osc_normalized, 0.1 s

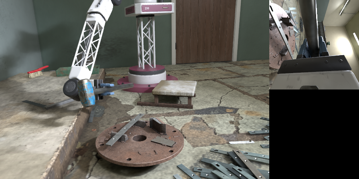R 904 -531 136, 62 78 7, -23 9 97, 28. Camera 1886 -723 404, -92 29 -27, 31 95 -5

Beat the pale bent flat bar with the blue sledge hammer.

[-0.108, -0.080, -0.026, -0.012, 0.083, -0.024, 1.00]
